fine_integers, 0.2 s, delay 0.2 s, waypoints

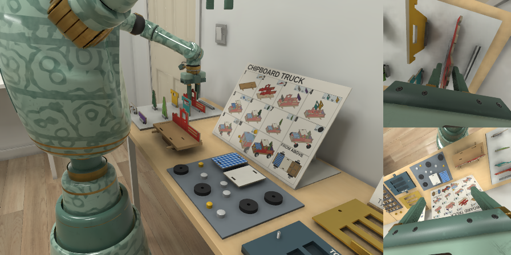R 382 -153 461, 0 0 -100, 0 100 0, 110. L 482 356 60, 0 0 -100, 99 17 0, 26. Base. Camera 79 -873 450, 28 88 -39, 95 -31 0
38243,-15292,46086,-8,-31386,5,11000,48245,35551,6038,-20269,-23993,-57,2648,0,0,0

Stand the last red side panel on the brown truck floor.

38178,-15313,46046,2,-31406,-1,11000,48247,35525,6082,-20342,-23951,-14,618,-24,-23,4
